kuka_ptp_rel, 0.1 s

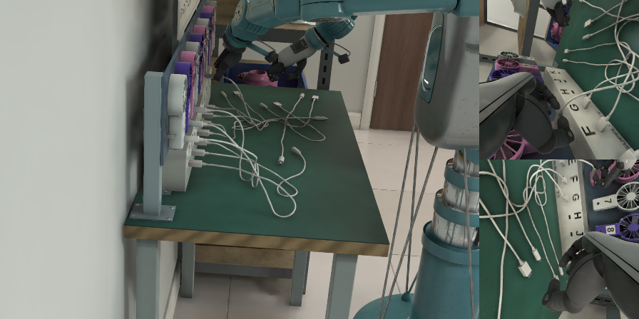R joints 91 59 -123 119 9 -53 55, 491 -289 76, 30 -42 -86, 81 59 0, 15, tips 17 26 106, 18 68 107, 7 43 74. L joints 92 10 -108 68 76 -26 -23, 626 -39 134, 50 6 -87, -12 99 0, 9, tips 18 -30 106, 17 -64 108, 6 -44 71. Torso joints 292. Base. Camera 309 1539 605, 14 -91 -39, -98 -18 6

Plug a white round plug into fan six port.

R: PTP_REL {A1 0.04, A2 -0.01, A3 0.00, A4 -0.04, A5 0.06, A6 0.04, A7 -0.03}
R: GRIP(15.1)
L: PTP_REL {A1 0.00, A2 -0.05, A3 0.02, A4 0.01, A5 -0.07, A6 -0.04, A7 0.10}
L: GRIP(8.7)
